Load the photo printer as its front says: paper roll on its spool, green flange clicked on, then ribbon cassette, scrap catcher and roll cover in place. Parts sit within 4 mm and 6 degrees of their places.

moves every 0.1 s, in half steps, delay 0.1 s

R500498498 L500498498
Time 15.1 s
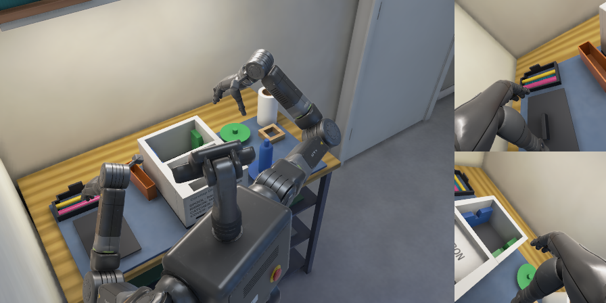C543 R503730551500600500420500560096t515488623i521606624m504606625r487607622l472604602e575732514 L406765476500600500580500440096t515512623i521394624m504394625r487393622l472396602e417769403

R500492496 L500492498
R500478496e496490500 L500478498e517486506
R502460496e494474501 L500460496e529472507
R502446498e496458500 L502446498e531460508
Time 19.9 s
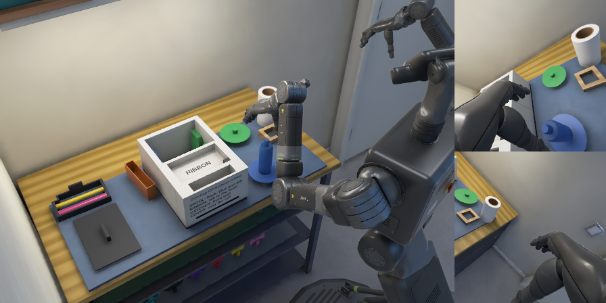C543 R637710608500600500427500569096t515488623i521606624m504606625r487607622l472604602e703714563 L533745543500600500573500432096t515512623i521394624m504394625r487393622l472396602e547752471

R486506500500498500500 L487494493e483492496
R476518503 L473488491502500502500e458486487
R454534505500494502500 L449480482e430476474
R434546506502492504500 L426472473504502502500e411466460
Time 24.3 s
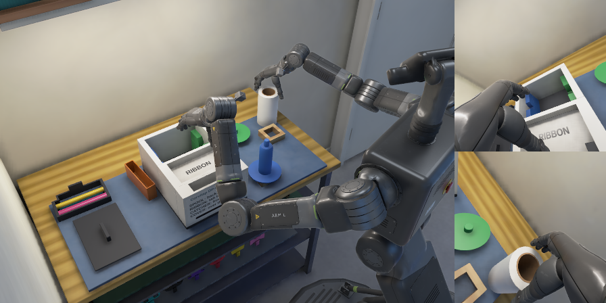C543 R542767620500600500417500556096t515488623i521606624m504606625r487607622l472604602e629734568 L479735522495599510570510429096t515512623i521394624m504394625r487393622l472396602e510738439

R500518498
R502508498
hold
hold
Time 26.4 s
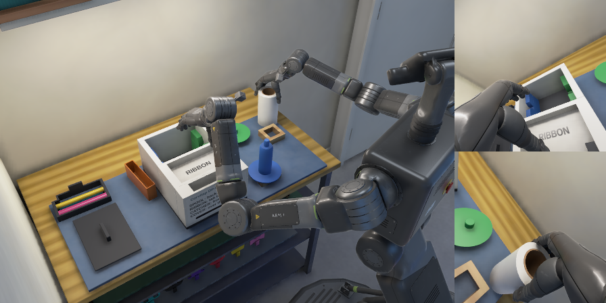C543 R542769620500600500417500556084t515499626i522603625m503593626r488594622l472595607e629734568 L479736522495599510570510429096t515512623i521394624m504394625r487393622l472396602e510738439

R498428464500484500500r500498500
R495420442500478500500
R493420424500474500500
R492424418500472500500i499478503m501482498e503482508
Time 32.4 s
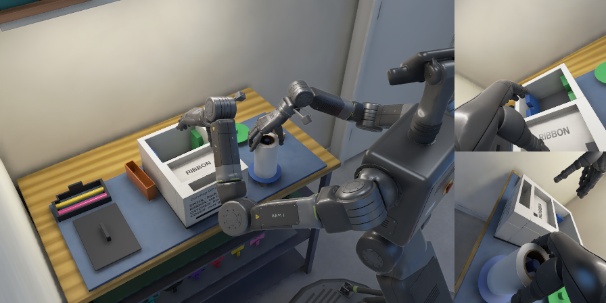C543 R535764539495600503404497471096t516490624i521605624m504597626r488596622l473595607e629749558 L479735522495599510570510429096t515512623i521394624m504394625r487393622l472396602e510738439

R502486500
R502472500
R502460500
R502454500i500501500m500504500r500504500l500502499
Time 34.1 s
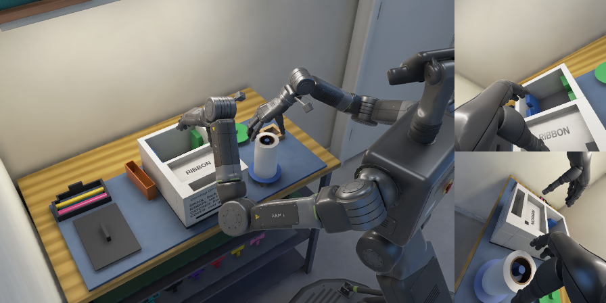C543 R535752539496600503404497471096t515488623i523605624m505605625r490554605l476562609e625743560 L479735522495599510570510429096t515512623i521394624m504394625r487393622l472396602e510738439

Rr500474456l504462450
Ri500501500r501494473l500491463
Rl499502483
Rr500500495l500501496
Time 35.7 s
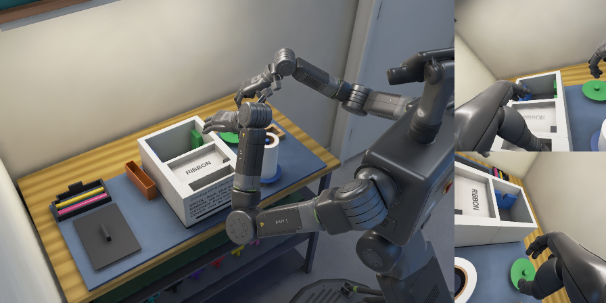C543 R519746571499600501403499522042t515519624i524576625m506577625r490540566l479539559e614732561 L504728514503594533587514454096t515512623i521394624m504394625r487393622l472396602e517748439

R462556569500536500500t500502500i500497500m500496500 L552494498523476487500
R468568566500536500500t500507499i500498499r500500499 L552496500523476487500
R469574562500536500500t500501500i500499500m500498500r500499500 L557496501525476489500e532526516
R474574555500534500500t500504500i500498500m500498500r500500499 L561496501525476489500e512514503
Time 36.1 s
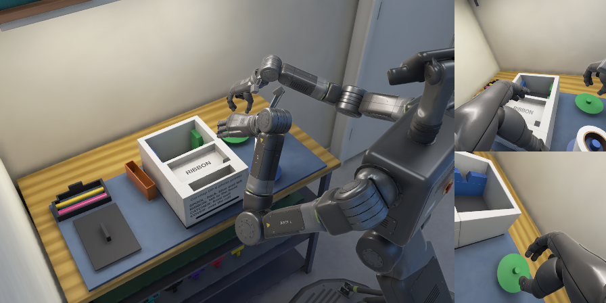C543 R511760585500600500412500547034t515523624i523572625m506573625r490540566l479539560e607731556 L515727515503587550595513472096t515512623i521394624m504394625r487393622l472396602e523754443

R482570549500530500500t501509499i500494500m500494499r500500497l500500498 L560500499527476491500e481490480
R488556534502524502500t500498500i500500501m500500501r500501500l500499500 L562510499527478491500e479492474
R492538519502516502500i500502500m500502500r500500501l500500501 L560522499527478491500e494504481
R497518508l500500501 L559540501529480492500e519528478
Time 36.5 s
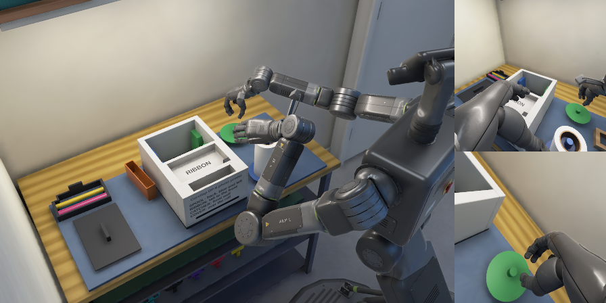C543 R508772593500600500421501562032t515524624i523571626m506571625r490540566l479539559e601729552 L527729515498575566599510491096t515512623i521394624m504394625r487393622l472396602e521754439

R500504504m500501500 L551554502530480494500e538550465
L542568501532484494500e550562446
L532576500534486494500e551560425
L522586499536488496500e547550406
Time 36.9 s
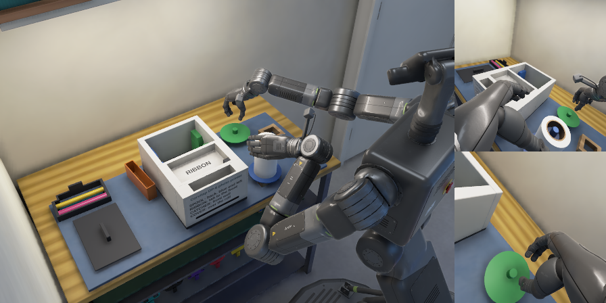C543 R508773593500600500422500562036t515521624i524572625m506572625r490540566l479539560e601729552 L536744517491555583600505507096t515512623i521394624m504394625r487393622l472396602e531765429

L516592500536490496500e544538398
L508594499534494498500e537524403
R502498498500502500500 L504590500532496498500e530514418
L502570500524498497500e521506443
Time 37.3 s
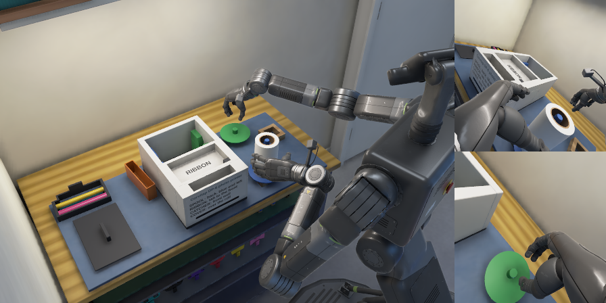C543 R508773593500600500422500563036t515521624i524572625m506572625r490540566l479539560e601729552 L537760517488537592599502512096t515512623i521394624m504394625r487393622l472396602e539771409

R502498500 L502546500516500498500e512502468
L500520500
L500506498
hold
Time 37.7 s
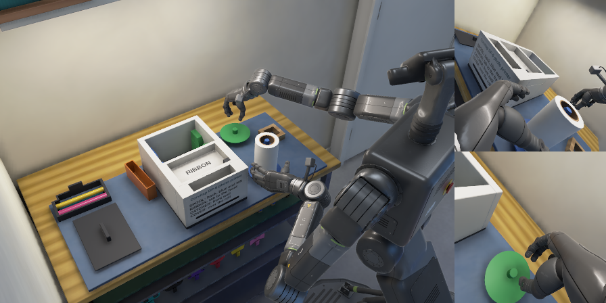C543 R508773593500600500422500563036t515521624i524572625m506572625r490540566l479539560e601729552 L537767517488530595599500512096t515512623i521394624m504394625r487393622l472396602e540771405

hold
R502506500 L501500510
R502516500 L499504522
R502532498 L497512539
R502542500 L494516551
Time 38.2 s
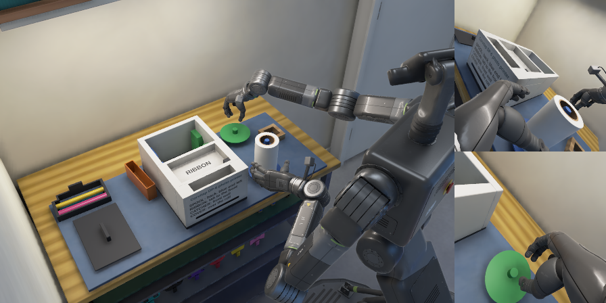C543 R508775593500600500422500563036t515521624i524572625m506572625r490540566l479539560e600730551 L537768520488530595599500512096t515512623i521394624m504394625r487393622l472396602e541772409

R504546500 L495516557
R502542500 L497514555e504504550
R502538498 L496514549e502502546
R502532498 L497512541e503500538
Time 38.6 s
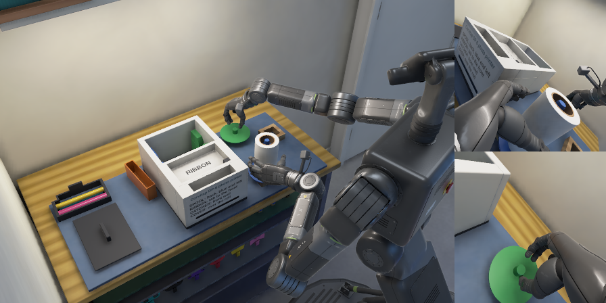C543 R508785594500600500422500563036t515521624i524572625m506572625r490540566l479539560e599732548 L536771532488530595599500512096t515512623i521394624m504394625r487393622l472396602e542773419

R502524500 L498508531
R502514500 L500504520
R502506498 L501502508
hold
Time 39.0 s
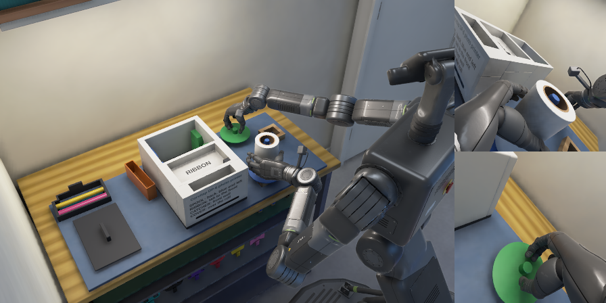C543 R508790594500600500422500563036t515521624i524572625m506572625r490540566l479539560e598732547 L535774538488530595599500512096t515512623i521394624m504394625r487393622l472396602e543774423

L500498498
hold
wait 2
Rt500502500i500499500m500497500
R502498500t500504500i500496500m500495500
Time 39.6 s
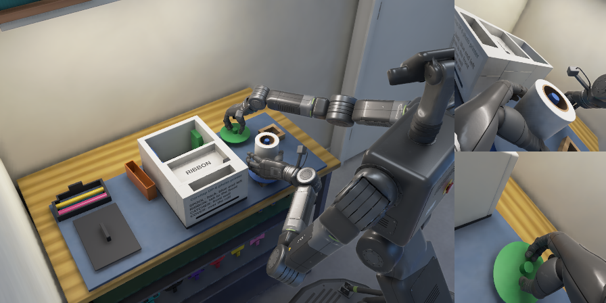C543 R508791594500600500422500563035t515521624i523572625m506572625r490540566l479539560e598732547 L535774538488530595599500512096t515512623i521394624m504394625r487393622l472396602e543773423

Rm500495500
R502498498t500504501i500496501m500495500
Ri500496501m500495500
Rt500504500i500495500m500495500
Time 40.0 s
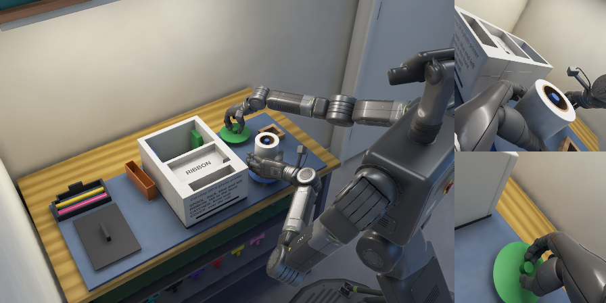C543 R508791593500600500422500563024t515526625i524566626m506564625r490540566l479539560e598732547 L535774538488530595599500512096t515512623i521394624m504394625r487393622l472396602e543773423

Rt500506500i500493500m500495500
Rt500506500i500493500m500495500
Rt500505500i500494500m500499500
Rt500504499i500497499m500498499
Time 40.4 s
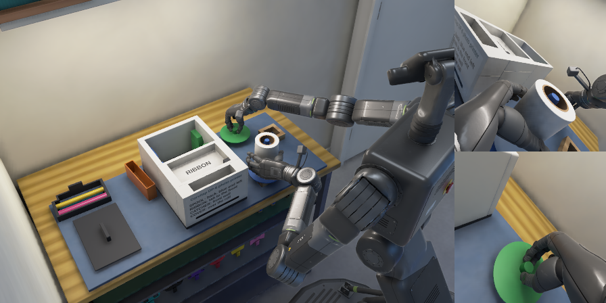C543 R508791594500600500422500563016t515530625i524561626m506561626r490540566l479539560e598732547 L535774538488530595599500512096t515512623i521394624m504394625r487393622l472396602e543773423

R502490498t501512496i499494497m500494497r500500498l500500498
R502478500t502518494i498491497m500490496r500500497l501500497
R502460500t501515495i499493497m500492496r500500497
R504446498500498500500m499493497r500500497l501501497
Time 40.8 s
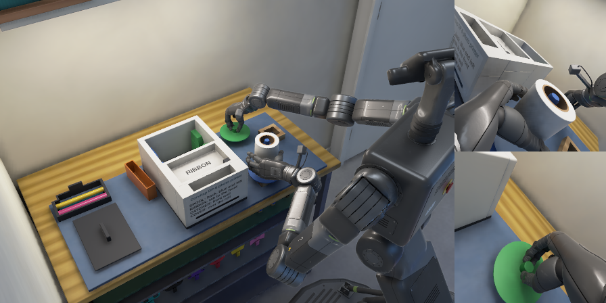C543 R508785594500600500422500563014t515531624i524560625m507561625r490540563l479539557e599732548 L535774538488530595599500512096t515512623i521394624m504394625r487393622l472396602e543773423

R508434485500494500500t501515495i498493497m499492496r500500497
R515426472500490500500t501517495i498492498r500500497l500500498
R525420457500486500500t502519494i498491497m500491496r500500497l500500498e540510531
R530414446500484500500t502520493i498490497m500490496l500500498e540506531
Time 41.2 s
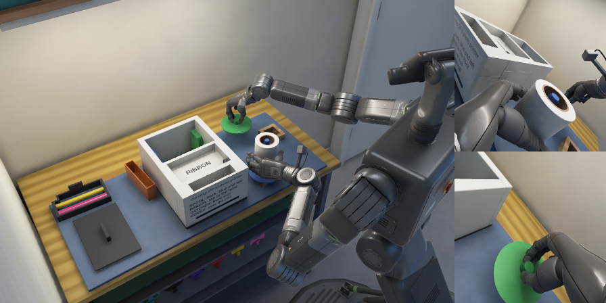C543 R510772589500600500418500558014t515531624i524560625m506561625r490540560l479540554e606734553 L535774538488530595599500512096t515512623i521394624m504394625r487393622l472396602e543773423

R533414438500484498500r500501497l500501498
R534414433498484498500l500501498
R534418431498482500500
R536422429500482500500
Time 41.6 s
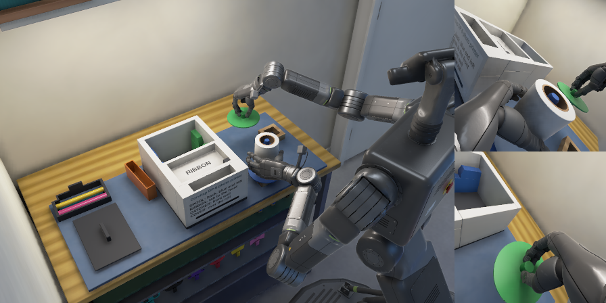C543 R517755575500600500412500547014t515532624i524560626m507561625r490541557l478541552e612735558 L535774538488530595599500512096t515512623i521394624m504394625r487393622l472396602e543773423

R537426425500484498500r500501499l500501499
R539432419498484498500
R542446412498482500500
R543462408498482500500r499502499
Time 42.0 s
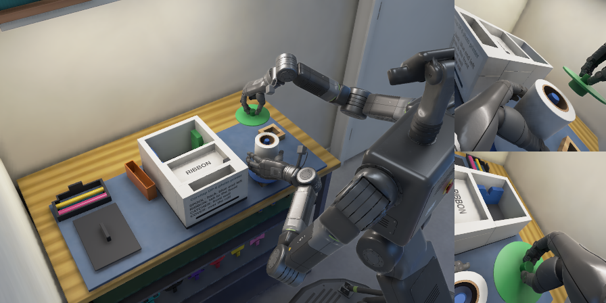C543 R525742559500600500407499536014t515532624i524560626m507561625r490542556l478542551e614735560 L535774538488530595599500512096t515512623i521394624m504394625r487393622l472396602e543773423

R543484408500484498500
R540504413500486498500
R532514432498488498500e511520495
R521512455498492498500
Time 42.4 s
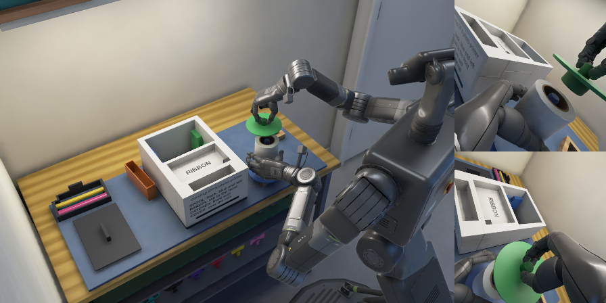C543 R534741542500600500404500527014t515532624i524560626m507561625r490543556l478542551e616739558 L535774538488530595599500512096t515512623i521394624m504394625r487393622l472396602e543773423

R510506481
R503502492
hold
hold
hold
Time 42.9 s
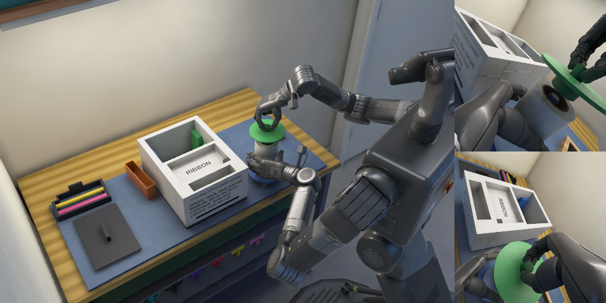C543 R535742539501600500403501525014t515532624i524560626m507561625r490543556l478542551e617740558 L535774538488530595599500512096t515512623i521394624m504394625r487393622l472396602e543773423

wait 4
R502504498500500502500
R502510496502500504500
R504518498502500504500
R504522500
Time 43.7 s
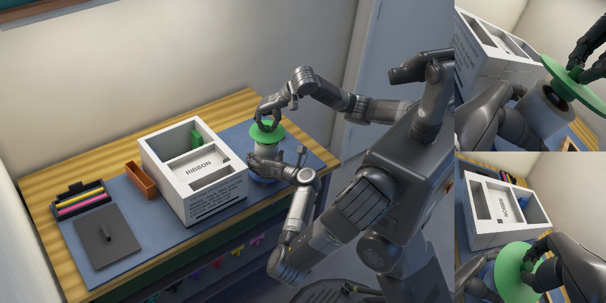C543 R535745539499600501403499525014t515532624i524560626m507561625r490543556l478542551e618741558 L535774538488530595599500512096t515512623i521394624m504394625r487393622l472396602e543773423

R504526500500500502500
R504524498
R502524498t501519493
R502522498
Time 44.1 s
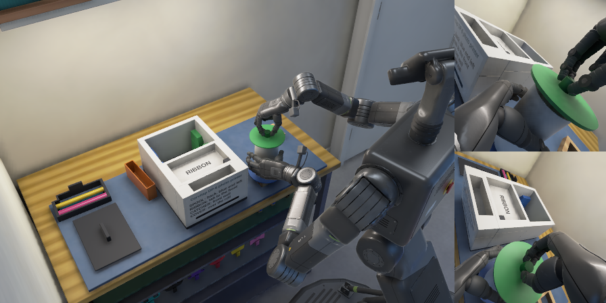C543 R535750539498600501403498525014t515532624i524560626m507561625r490543556l478542551e621745557 L535774538488530595599500512096t515512623i521394624m504394625r487393622l472396602e543773423

R502522498
R500518498
R502524498
R502530498
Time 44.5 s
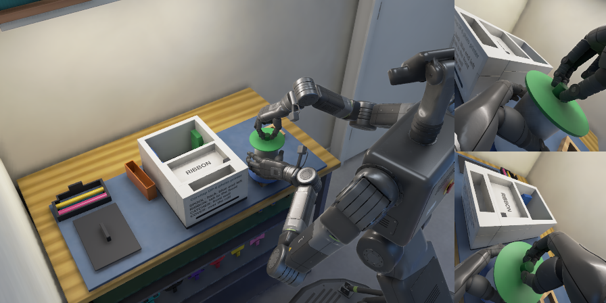C543 R535753539497600501403497525014t515531624i523559625m507560625r490543556l478542551e623746557 L535773538488530595599500512096t515512623i521394624m504394625r487393622l472396602e543773423

R502532500
hold
R500522500
R500514500 L498500502
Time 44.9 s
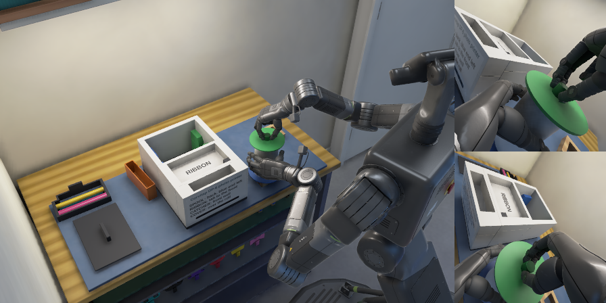C543 R535753539496600501403496525013t515532623i523559625m507561625r490543556l478542551e623747557 L535773538488530595599500512096t515512623i521394624m504394625r487393622l472396602e543773423

R502502500
R502490500
R502484500
R502480498
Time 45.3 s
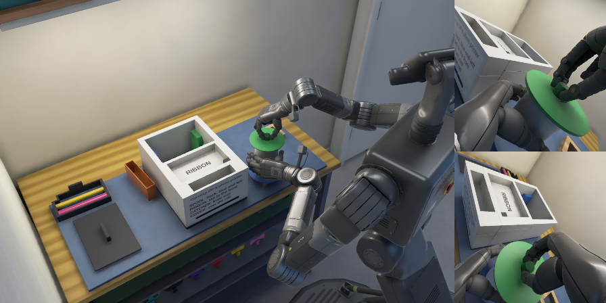C543 R535753539498600501403498525014t515531624i523560625m507561625r490543556l478542551e622746557 L535774538488531594599500512096t515512623i521394624m504394625r487393622l472396602e543773423

hold
hold
hold
R500492500
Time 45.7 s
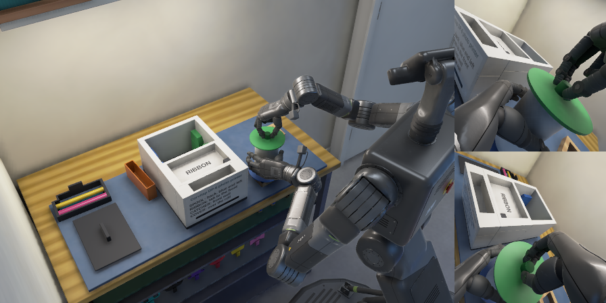C543 R535751539498600501403498525014t515531624i523559625m507561625r490543556l478542551e621745557 L535774538488530595599500512096t515512623i521394624m504394625r487393622l472396602e543773423

hold
R502496498t501510497i499495498m499495498 Lt500496501i500505501m500505500r500505500l500503502
R502500498t500499500i500499500m500499500 L502498500
R502500498i500501500m500501500 Lt500496501i500505501m500505500r500505500l500503502
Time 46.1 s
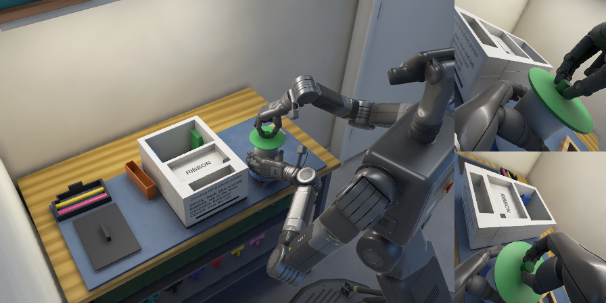C543 R535751539498600501403498525015t515530624i524560626m506561626r490543556l478542551e622745557 L535774538488530595599500512096t515509624i521399625m504398625r488397622l472398604e543773423

Rt500499500i500502500m501502500 Lt500493500i500506500m500505500r500505500l500504502
Rt500499500i500502500m500502500 Lt500494500m500505500r500505500
Rt500498500i500503500m500503500 Lt500495500i500504500m500505500r500505500l500503501
Rt500493500i500509500m500507500r500498504l500499503 Lt500501500i500505500m500505500r500505500
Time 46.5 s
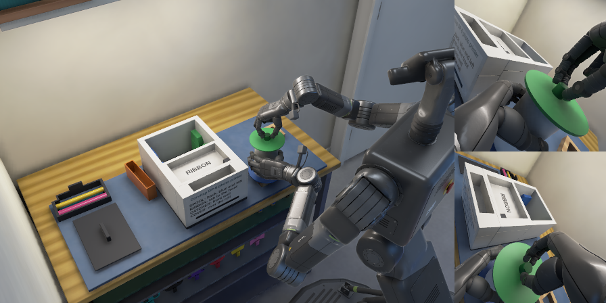C543 R535751539498600501403498525020t515528624i524563626m507564626r490543556l478542551e621745557 L535774539488530595599500512084t515503624i521405625m504404625r488403622l472402606e543773423

Rt500494500 Li500505500m500505500r500505500
R502494498t500497500r500498507l501498506 Li500501500m500505500r500505500l500504502
R502482498r500500504l501499503 Li500498500m500505500r500505500l501509504
R502468498r500500504l500500503 Lt500497500i500501500m499500500r500505500l501510503
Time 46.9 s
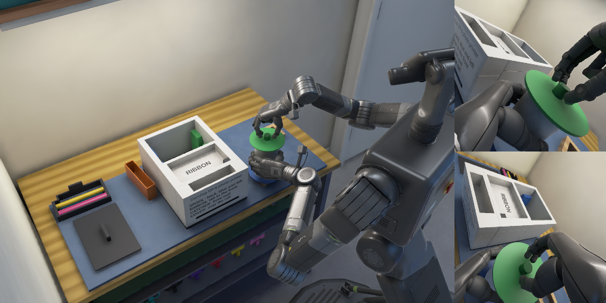C543 R535750539498600501403498525032t515523624i524571626m507570626r490541562l478540556e621745557 L535774539488530595599500512083t515505624i521407625m504408625r488409621l472407608e543773423

R502458498l500500502 Lt500482502i500509501m500503500r500502500l501505502
R507452507r500500502 L502494498t501466500i500518500m500508499r500504500
R517452522r500500502 L502484498t502455497i499522499m501512499r500506500
R531462543502504500500l501500501 L500470498t502457497
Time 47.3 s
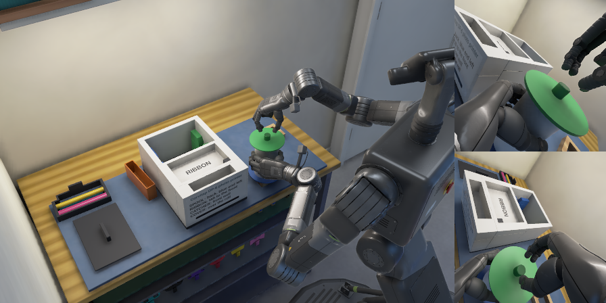C543 R536742540498600501403498525032t515523624i524571626m507570626r490541565l478540558e619740559 L535773538488531594599500512078t515502625i521409626m504408625r487409621l473411609e543773423

R548480561r500499501 L502450498t503457496i500523499m501513499r501507500l500501500
R559488573502504498500 L500434498494502503500t504458496e478488519
R562486577500506498500l500499501 L500420500485508508500e461476527
R557478576 L496416502475514511500e452466534
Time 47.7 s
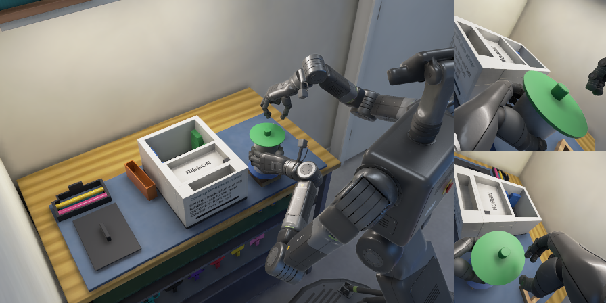C543 R546738554499600502404498528032t515523624i524571626m507570626r490540566l479540559e629738565 L535764538489534594599502511077t514501625i521410626m504408625r487409621l473413610e539771427

R553476572502504500500 L492414503471518514500e446458541
R545480559502504500500 L487418506469518514500e445452545
R533484540 L481416508470518516500e443444549
R519488522 L475422511470518516500e445438549
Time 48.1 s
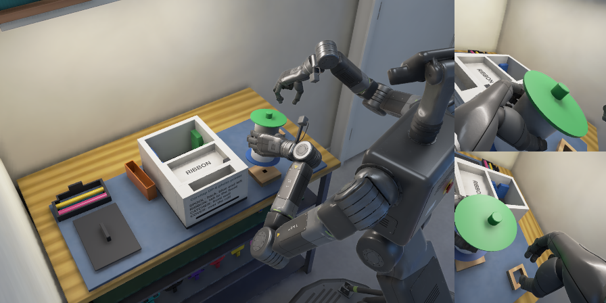C543 R556734568499600502405498531032t515523624i524571626m507570626r490540566l478539560e639736569 L533748540496552585599512497077t515501625i521410626m504408625r487409621l473412609e528761436

L466424516468518516500e445430547
L454434522467518514500e451428542
L445444527469518514500e454426534
L439460527470518516500e459430525
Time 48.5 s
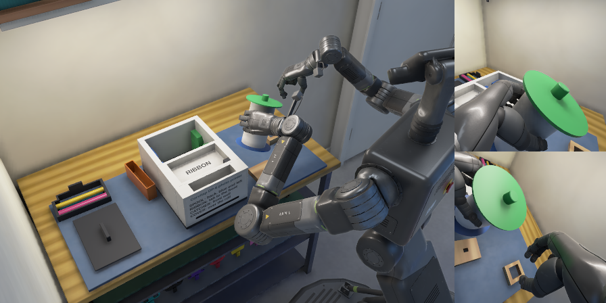C543 R557733570499600502405498531032t515523624i524571626m507570626r490540566l478539560e640736570 L523734545500572569595520478077t515501625i521410626m504409625r487409621l473412609e518746445

L433464528470518516500e464432520
L435470526469518514500e472436517
L430474522469518514500e476436517
L428478521470518516500e480442515
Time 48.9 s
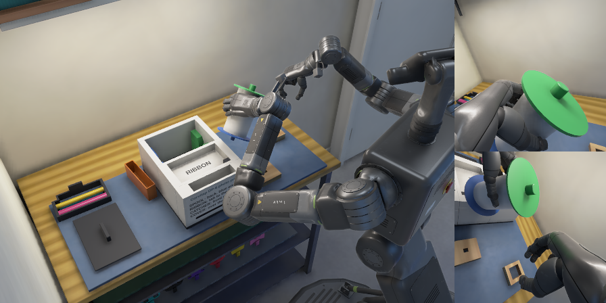C543 R557733570499600502405498531032t515523624i524571626m507570626r490540566l478539560e640736570 L511729550501585553590523462077t516501625i521409626m504409625r488409621l473412609e511732449

L425482517470518516500e482440516
L427486513470516516500e488446516
L427490511470516516500e492448517
L428498507470518516500e496452519
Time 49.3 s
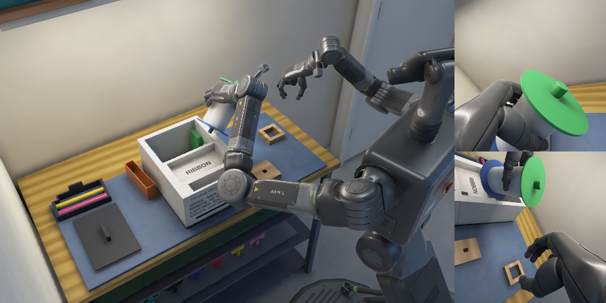C543 R557733570499600502405498531032t515523624i524571626m507570626r490540566l478539560e640736570 L495728553497595532581522446077t516501625i521409626m504409625r488410621l473412609e508721453

L428502503470518516500e498454516
L429508498470518516500
L431516494470518516500
L434524488470518516500t499458496r500507500
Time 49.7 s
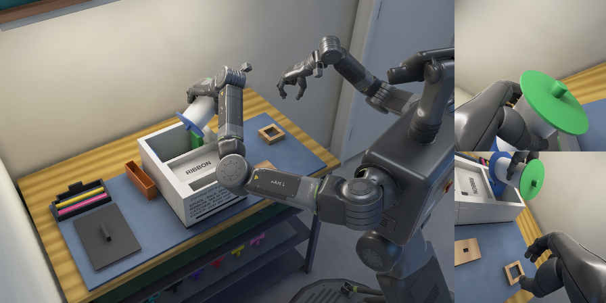C543 R557733570499600502405498531032t515523624i524571626m507570626r490540566l478539560e640736570 L477731553488599508570514430077t517501625i521409626m504409625r488410621l473412609e508712457

L438528485470518516500
L441532481470516518500
L447530480472516515500
L460528483475514513500
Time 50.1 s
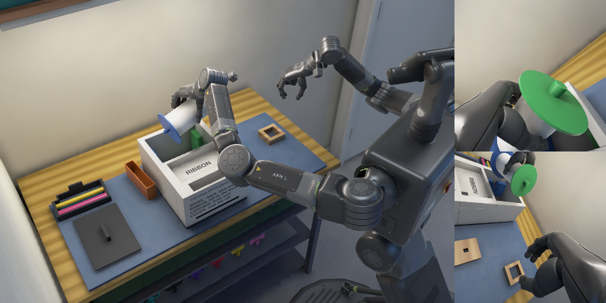C543 R557733570499600502405498531032t515523624i524571626m507570626r490540566l478539560e640736570 L464738549478597489559505420077t517501625i521409626m504409625r487410621l473412609e510709460

L472518485483510510500
L485508490491506507500
L495500495
Lt498458496r501507500
